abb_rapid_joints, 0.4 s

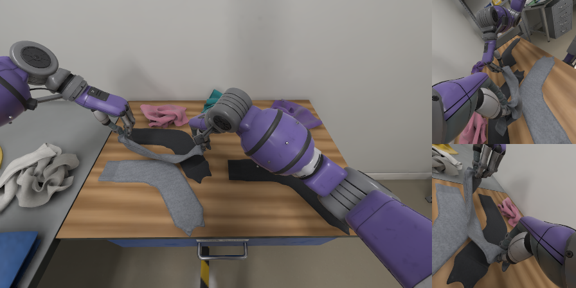R joints 72 17 -54 102 34 -78 23, 516 46 884, 0 0 -100, 79 61 0, 0, tips 15 38 126, 23 51 126, 4 51 126, -12 47 122. L joints 95 60 -68 82 113 -76 -67, 514 269 942, -1 0 -100, -10 99 0, 0, tips 16 -42 124, 19 -58 126, 3 -50 126, -12 -47 122. Torso joints 425. Base. Head 0 50. Camera 166 0 1303, 64 0 -77, 0 -100 0
T_ROB_R: MoveAbsJ [72.0,17.3,-54.2,101.8,34.4,-78.1,23.4], vmax, fine, tool0;
T_ROB_R: g_MoveTo 0.0;
T_ROB_R: Set_thumb [14.9,38.2,125.8];
T_ROB_R: Set_index [23.2,51.2,126.0];
T_ROB_R: Set_middle [3.9,51.3,126.3];
T_ROB_R: Set_ring [-12.4,47.4,121.8];
T_ROB_L: MoveAbsJ [95.4,59.6,-68.2,82.2,112.9,-76.3,-67.1], vmax, fine, tool0;
T_ROB_L: g_MoveTo 0.0;
T_ROB_L: Set_thumb [16.4,-42.0,124.5];
T_ROB_L: Set_index [19.0,-58.2,125.7];
T_ROB_L: Set_middle [2.6,-50.1,125.6];
T_ROB_L: Set_ring [-12.4,-46.7,121.8];
Set_torso [425.5];
Set_base [0.0,0.0,0.0];
Set_head [-0.1,49.9];

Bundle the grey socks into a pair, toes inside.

T_ROB_R: MoveAbsJ [72.6,17.2,-53.6,104.9,34.0,-81.7,26.1], vmax, fine, tool0;
T_ROB_R: Set_thumb [17.6,64.6,115.5];
T_ROB_R: Set_index [19.3,36.0,119.7];
T_ROB_R: Set_middle [4.6,43.2,122.4];
T_ROB_L: MoveAbsJ [95.4,59.5,-68.2,82.0,112.8,-76.4,-67.2], vmax, fine, tool0;
T_ROB_L: Set_thumb [20.6,-79.4,103.1];
T_ROB_L: Set_index [19.8,-34.6,114.6];
T_ROB_L: Set_middle [5.2,-38.8,119.4];
Set_base [-0.3,0.2,0.0];
Set_head [-0.1,49.8];
